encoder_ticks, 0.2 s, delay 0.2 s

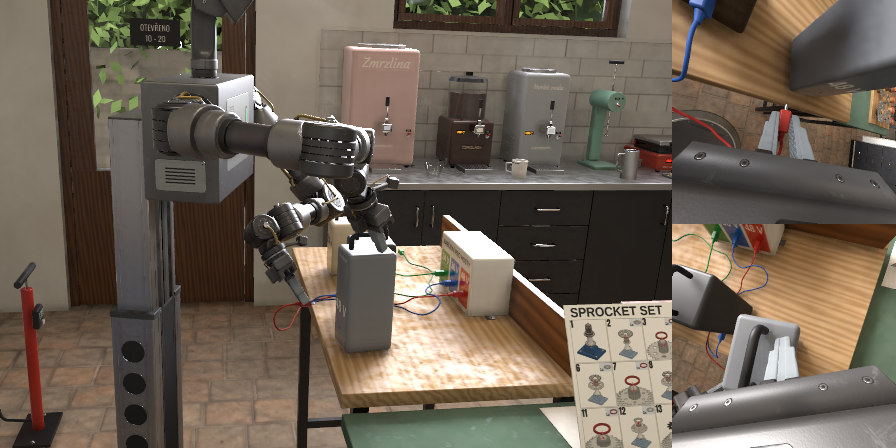R joints 91 32 -97 123 -62 -23 -51, 499 -102 265, 35 35 -87, 72 -69 1, 0. L joints 41 10 -104 120 -28 -97 -21, 308 -29 85, 60 -25 -76, 22 -86 46, 15. Torso joints 915. Base. Camera 546 -1670 757, -10 96 -27, 99 11 4
3083,2416,943,3447,1347,1787,1466,0,2516,2164,864,3417,1728,947,1805,15,915,0,0,2048

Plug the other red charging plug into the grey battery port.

3066,2410,935,3426,1354,1789,1448,0,2498,2020,899,3200,1750,975,1809,0,914,0,0,2048
